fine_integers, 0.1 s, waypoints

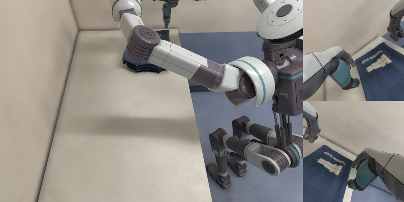R 739 216 253, -11 7 -99, 85 -51 -13, 48, tips 21 24 153, 30 92 155, 6 92 154. L 853 405 252, -12 7 -99, -85 51 14, 47, tips 21 -24 153, 30 -92 154, 6 -92 154. Base. Camera -290 885 1049, 53 -29 -79, -48 -88 0
73863,21603,25259,-26330,-14868,880,4783,2135,2383,15337,2997,9196,15494,597,9217,15406,85303,40468,25190,15110,-26729,-1840,4724,2143,-2433,15293,2992,-9213,15403,584,-9182,15445,0,0,0

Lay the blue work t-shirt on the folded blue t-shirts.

73025,22166,25559,-26324,-14864,950,4796,2118,2396,15337,3016,9222,15502,600,9222,15402,84461,41032,25492,15074,-26679,-1870,4795,2116,-2367,15293,2988,-9209,15406,584,-9256,15419,16,-20,4
